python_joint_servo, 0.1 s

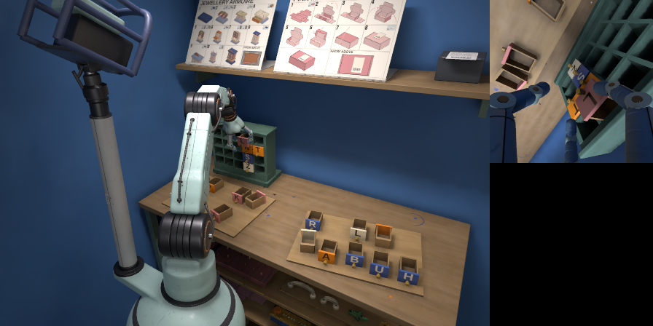R joints -28 38 65 -14 54 33, 632 290 257, 36 1 -93, 93 2 36, 71, tips 0 -43 146, 38 22 146, -38 21 146. Torso joints 307. Base. Camera -458 -532 871, 71 52 -47, 56 -82 -6
arm.servo_j([-0.491, 0.672, 1.128, -0.251, 0.936, 0.576])
arm.gripper.move(0.071)
arm.move_thumb(0.000, -0.043, 0.146)
arm.move_index(0.038, 0.022, 0.146)
arm.move_middle(-0.038, 0.021, 0.146)
torso.move(0.307)
base.move(0.000, 0.000, 0.000)

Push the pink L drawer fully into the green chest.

arm.servo_j([-0.468, 0.635, 1.218, -0.277, 0.872, 0.616])
